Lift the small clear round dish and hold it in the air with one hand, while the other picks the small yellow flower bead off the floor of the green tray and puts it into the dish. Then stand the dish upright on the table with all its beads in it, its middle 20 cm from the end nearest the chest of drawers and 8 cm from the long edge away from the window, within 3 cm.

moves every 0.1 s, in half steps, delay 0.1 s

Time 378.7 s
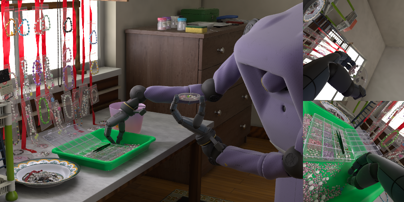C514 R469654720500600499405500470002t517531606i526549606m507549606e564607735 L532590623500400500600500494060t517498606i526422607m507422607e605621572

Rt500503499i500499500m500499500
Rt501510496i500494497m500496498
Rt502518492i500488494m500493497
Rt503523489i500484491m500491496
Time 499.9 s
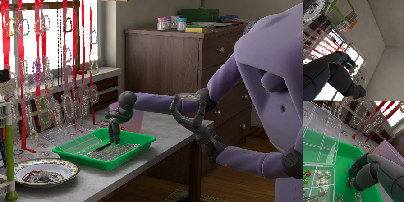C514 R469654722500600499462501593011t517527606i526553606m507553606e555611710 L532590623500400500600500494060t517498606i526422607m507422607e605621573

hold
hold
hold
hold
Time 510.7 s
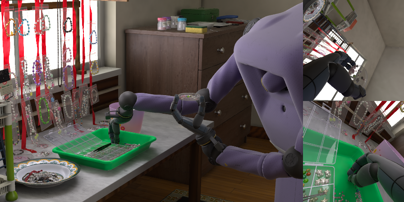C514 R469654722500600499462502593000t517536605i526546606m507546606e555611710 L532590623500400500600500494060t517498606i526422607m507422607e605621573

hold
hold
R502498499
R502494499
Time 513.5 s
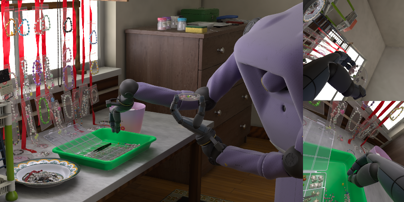C514 R470643723501600498462502592000t517536605i526546606m507546606e555610712 L532590623500400500600500494060t517498606i526422607m507422607e605620573

hold
hold
hold
hold
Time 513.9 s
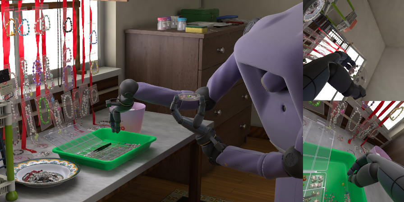C514 R470643723501600498462502592000t517536605i526546606m507546606e555610712 L532590623500400500600500494060t517498606i526422607m507422607e605620573

hold
hold
hold
hold
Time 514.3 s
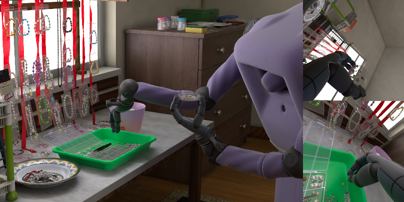C514 R470643723501600498462502592000t517536605i526546606m507546606e555610712 L532590623500400500600500494060t517498606i526422607m507422607e605620573

hold
hold
hold
hold
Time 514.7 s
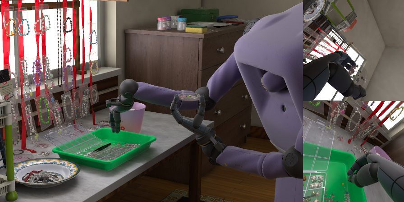C514 R470643723501600498462502592000t517536605i526546606m507546606e555610712 L532590623500400500600500494060t517498606i526422607m507422607e605620573

hold
hold
hold
hold
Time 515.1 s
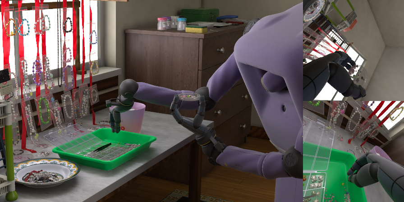C514 R470643723501600498462502592000t517536605i526546606m507546606e555610712 L532590623500400500600500494060t517498606i526422607m507422607e605620573

hold
hold
hold
hold
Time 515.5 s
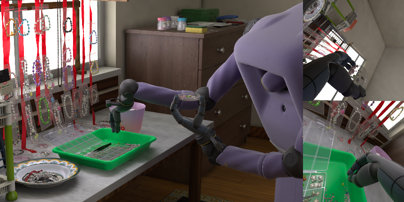C514 R470643723501600498462502592000t517536605i526546606m507546606e555610712 L532590623500400500600500494060t517498606i526422607m507422607e605620573

R502480499
R502464499t500500499i500500499m500501500
R500472500t500496500i500504500m500504500
R503490500t500492500i500507500m500507500
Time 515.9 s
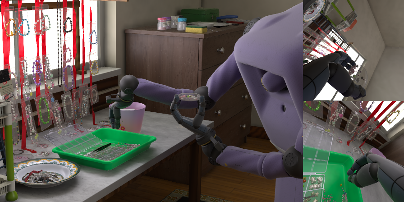C514 R469638723500600498461502592000t517535605i526546606m507546606e554610713 L532590623500400500600500494060t517498606i526422607m507422607e605620573

hold
R502500499i500504500m500504500
hold
R502500499
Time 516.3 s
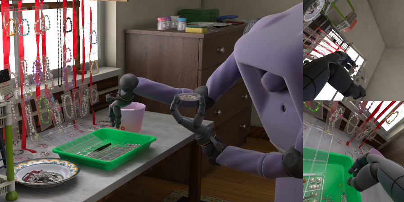C514 R469638723500600498462502592009t517528605i526553606m507553606e554610713 L532590623500400500600500494060t517498606i526422607m507422607e605620573

hold
hold
Rt500499500
Rt500494501i500505501m500505501
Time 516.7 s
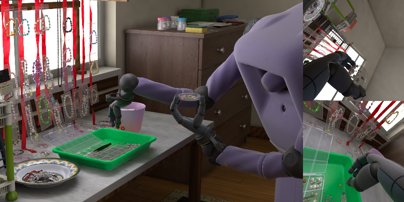C514 R470638723500600498462502592009t517528605i526553606m507553606e554610713 L532590623500400500600500494060t517498606i526422607m507422607e605620573

Rt500483503i500517503m500517503
Rt500471501i500530502m500530502
Rt500469498i500533499m500533499
Rt500476496i500524497m500524497
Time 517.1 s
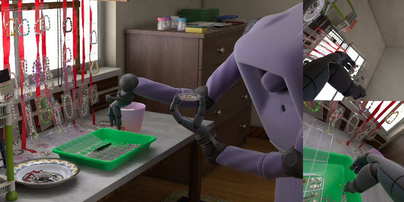C514 R470638723500600498462502592039t517513608i526568609m507568609e554610713 L532590623500400500600500494060t517498606i526422607m507422607e605620573

Rt500486497
hold
hold
hold
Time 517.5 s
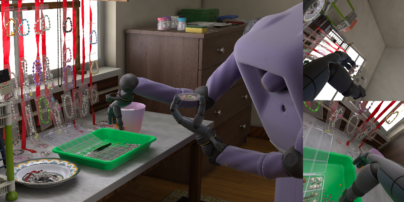C514 R470638723500600498462502592082t517489604i526591606m507591606e554610713 L532590623500400500600500494060t517498606i526422607m507422607e605620573

hold
hold
hold
hold
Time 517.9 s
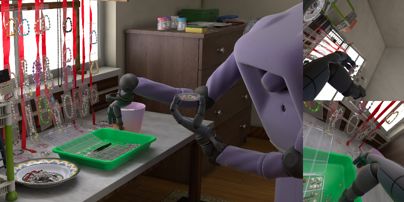C514 R470638723500600498462502592082t517489604i526592606m507592606e554610713 L532590623500400500600500494060t517498606i526422607m507422607e605620573

hold
hold
hold
hold
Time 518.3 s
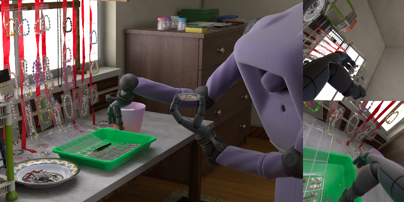C514 R470638723500600498462502592082t517489604i526592606m507592606e554610713 L532590623500400500600500494060t517498606i526422607m507422607e605620573

hold
hold
hold
hold
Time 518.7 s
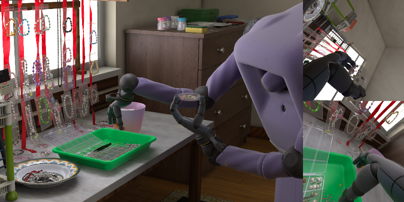C514 R470638723500600498462502592082t517489604i526592606m507592606e554610713 L532590623500400500600500494060t517498606i526422607m507422607e605620573

hold
hold
hold
hold
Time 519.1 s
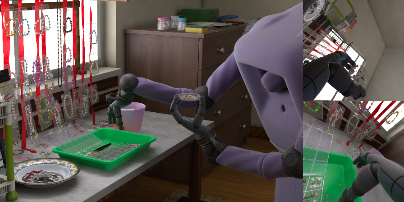C514 R470638723500600498462502592082t517489604i526592606m507592606e554610713 L532590623500400500600500494060t517498606i526422607m507422607e605620573

hold
hold
hold
hold
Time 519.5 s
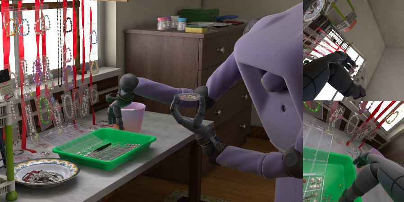C514 R470638723500600498462502592082t517489604i526592606m507592606e554610713 L532590623500400500600500494060t517498606i526422607m507422607e605620573

hold
hold
hold
hold
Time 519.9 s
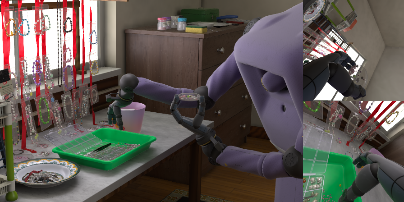C514 R470638723500600498462502592082t517489604i526592606m507592606e554610713 L532590623500400500600500494060t517498606i526422607m507422607e605620573

hold
hold
hold
Rt500509501i500490500m500490500
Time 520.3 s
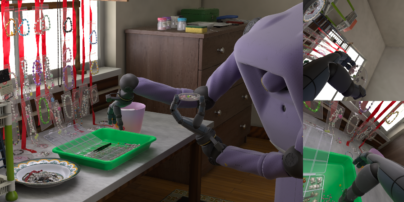C514 R470638723500600498462502592082t517489604i526592606m507592606e554610713 L532590623500400500600500494060t517498606i526422607m507422607e605620573

Rt500511501i500487500m500487500
Rt500515501i500487500m500487500
Rt500513500i500488500m500488500
Rt500513500i500488500m500488500
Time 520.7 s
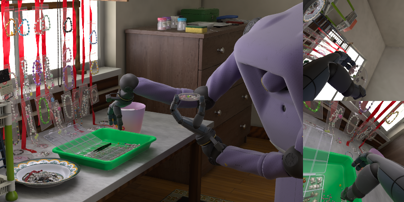C514 R470638723500600498462502592061t517502606i526579606m507579606e554610713 L532590623500400500600500494060t517498606i526422607m507422607e605620573

Rt500512500i500488500m500488500
Rt500512500i500488500m500488500
Rt500510500i500488500m500488500
Rt500509500i500488500m500488500
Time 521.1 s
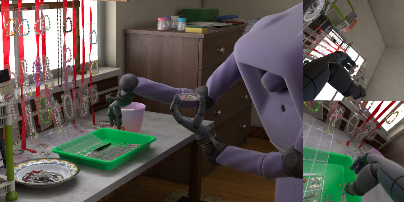C514 R470638723500600498462502592033t517516606i526565606m507565606e554610713 L532590623500400500600500494060t517498606i526422607m507422607e605620573

Rt500509500i500495500m500495500
Rt500508500i500495500m500495500
Rt500503500i500497500m500497500
Ri500499500m500499500
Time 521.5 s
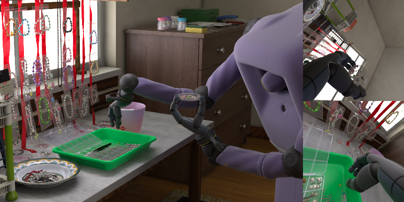C514 R470638723500600498462502592014t517525606i526556606m507556606e554610713 L532590623500400500600500494060t517498606i526422607m507422607e605620573

Rt501505499i500497499m500497499
Rt500502500i500499500m500499500
Rt500505499i500497499m500497499
Rt500499500i500500501m500500501
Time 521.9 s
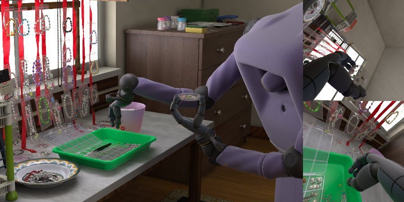C514 R470638723500600498462502592009t517528605i526553606m507553606e554610713 L532590623500400500600500494060t517498606i526422607m507422607e605620573

hold
hold
hold
hold
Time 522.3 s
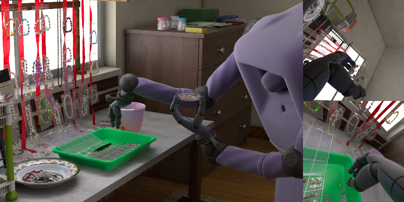C514 R470638723500600498462502592010t517527605i526553607m507553607e554610713 L532590623500400500600500494060t517498606i526422607m507422607e605620573

hold
hold
hold
hold
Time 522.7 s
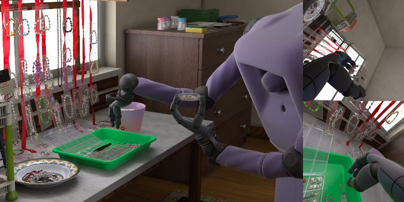C514 R470638723500600498462502592010t517527605i526553607m507553607e554610713 L532590623500400500600500494060t517498606i526422607m507422607e605620573

hold
hold
hold
hold
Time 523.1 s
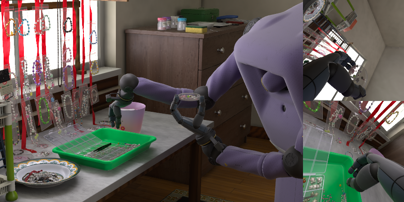C514 R470638723500600498462502592010t517527605i526553607m507553607e554610713 L532590623500400500600500494060t517498606i526422607m507422607e605620573

hold
hold
hold
hold
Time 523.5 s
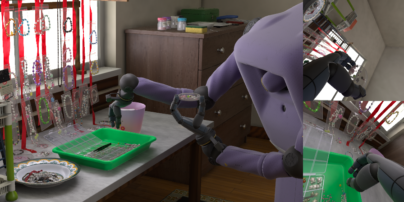C514 R470638723500600498462502592010t517527605i526553607m507553607e554610713 L532590623500400500600500494060t517498606i526422607m507422607e605620573

hold
hold
hold
hold
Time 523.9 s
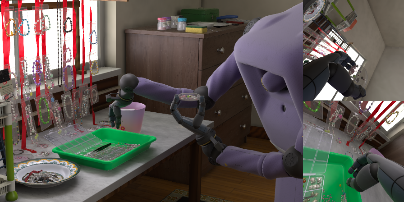C514 R470638723500600498462502592010t517527605i526553607m507553607e554610713 L532590623500400500600500494060t517498606i526422607m507422607e605620573

hold
R502500499500472500500
R502500499500442500500
R503500500500420503500
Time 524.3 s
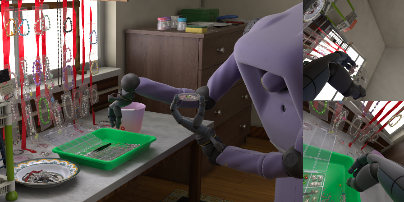C514 R470638723501600498449502586010t517527605i526553607m507553607e555610714 L532590623500400500600500494060t517498606i526422607m507422607e605620573

R502498499500406503500
R502498499500402503500
R502500499500410503500e523476573
R502508499500434503500
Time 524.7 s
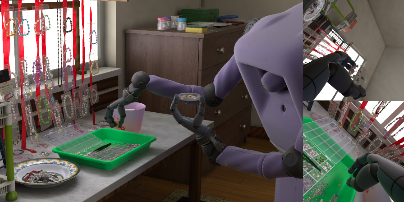C514 R469638723501600499406501535010t517527605i526553607m507553607e564610728 L532590623500400500600500494060t517498606i526422607m507422607e605620573

R500516497500456503500
R501522494501468502500
R501520494501472502500
R500514497
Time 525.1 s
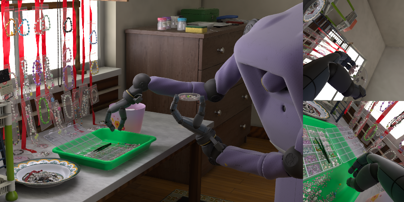C514 R469642722500600501400500503010t517527605i526553607m507553607e566607736 L532590623500400500600500494060t517498606i526422607m507422607e605621573

R502506499500494500500
R502500499
hold
hold
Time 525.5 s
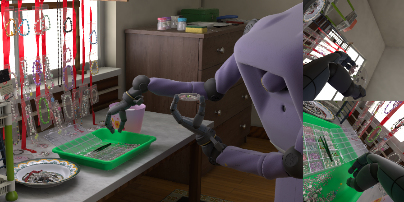C514 R469643722500600501400500497010t517527605i526553607m507553607e566606737 L532590623500400500600500494060t517498606i526422607m507422607e605621573

hold
hold
hold
hold
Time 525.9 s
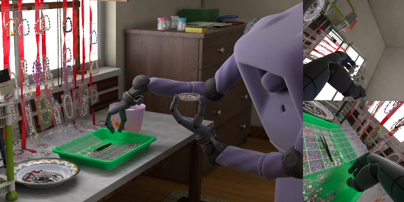C514 R469643722500600501400500497010t517527605i526553607m507553607e566606737 L532590623500400500600500494060t517498606i526422607m507422607e605621573

hold
hold
hold
hold
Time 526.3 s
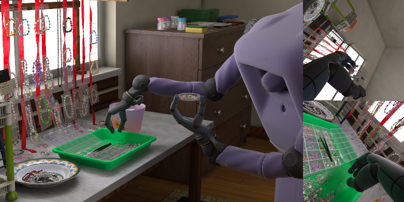C514 R469643722500600501400500497010t517527605i526553607m507553607e566606737 L532590623500400500600500494060t517498606i526422607m507422607e605621573

hold
hold
hold
hold
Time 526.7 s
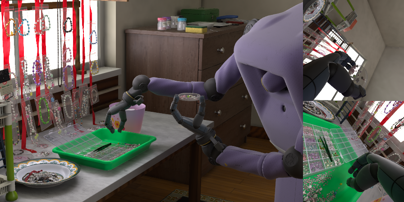C514 R469643722500600500400500497010t517527605i526553607m507553607e566606737 L532590623500400500600500494060t517498606i526422607m507422607e605621573

hold
hold
hold
hold
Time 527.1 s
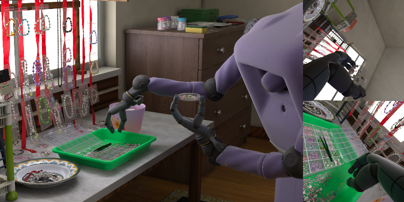C514 R469643722500600500400500497010t517527605i526553607m507553607e566606737 L532590623500400500600500494060t517498606i526422607m507422607e605621573

hold
hold
hold
hold
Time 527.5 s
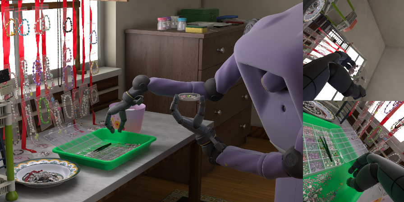C514 R469643722500600500400500497010t517527605i526553607m507553607e566606737 L532590623500400500600500494060t517498606i526422607m507422607e605621573

hold
hold
hold
hold
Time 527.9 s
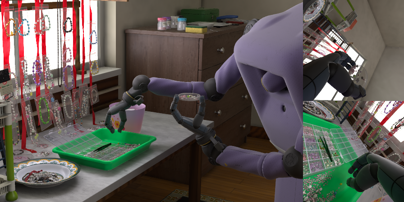C514 R469643722500600500400500497010t517527605i526553607m507553607e566606737 L532590623500400500600500494060t517498606i526422607m507422607e605621573

hold
hold
hold
hold
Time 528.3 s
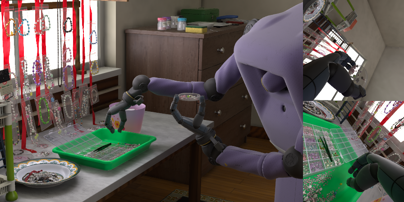C514 R469643722500600500400500497010t517527605i526553607m507553607e566606737 L532590623500400500600500494060t517498606i526422607m507422607e605621573

hold
hold
hold
hold
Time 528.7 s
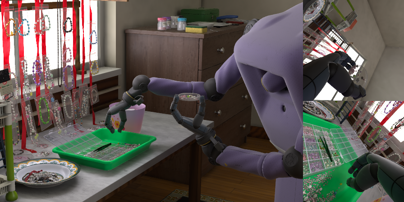C514 R469643722500600500400500497010t517527605i526553607m507553607e566606737 L532590623500400500600500494060t517498606i526422607m507422607e605621573

hold
hold
hold
hold
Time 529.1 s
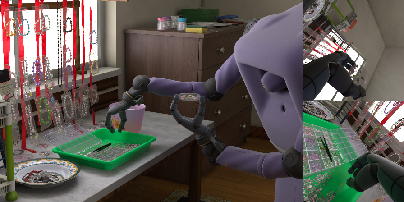C514 R469643722500600500400500497010t517527605i526553607m507553607e566606737 L532590623500400500600500494060t517498606i526422607m507422607e605621573

hold
hold
hold
hold
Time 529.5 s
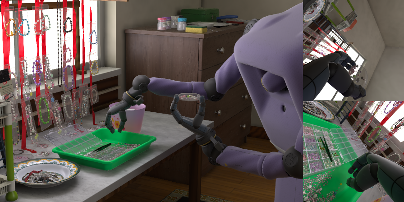C514 R469643722500600500400500497010t517527605i526553607m507553607e566606737 L532590623500400500600500494060t517498606i526422607m507422607e605621573

hold
hold
hold
hold
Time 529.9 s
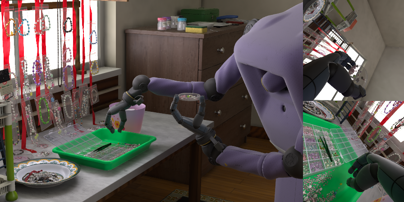C514 R469643722500600500400500497010t517527605i526553607m507553607e566606737 L532590623500400500600500494060t517498606i526422607m507422607e605621573

hold
hold
hold
hold
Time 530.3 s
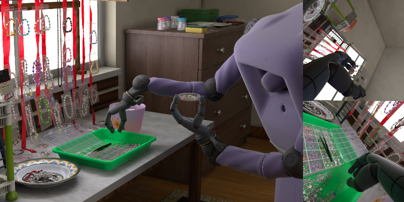C514 R469643722500600500400500497010t517527605i526553607m507553607e566606737 L532590623500400500600500494060t517498606i526422607m507422607e605621573

hold
hold
hold
hold
